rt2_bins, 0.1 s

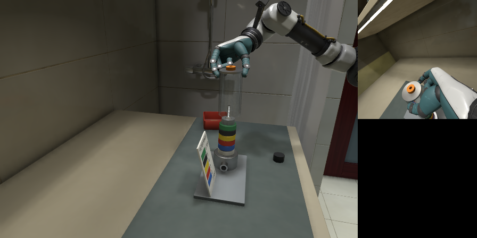R 578 -305 277, 7 83 -56, 99 -10 -3, 34, tips 16 13 124, 14 78 125, 6 45 63, -10 43 56, -22 42 51. Base. Camera 718 346 410, -2 -93 -37, -100 2 -1

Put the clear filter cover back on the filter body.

0 128 128 120 128 128 128 206 128 128 128 128 128 128 128 128 128 128 128 128 128 128 128 128 128 128
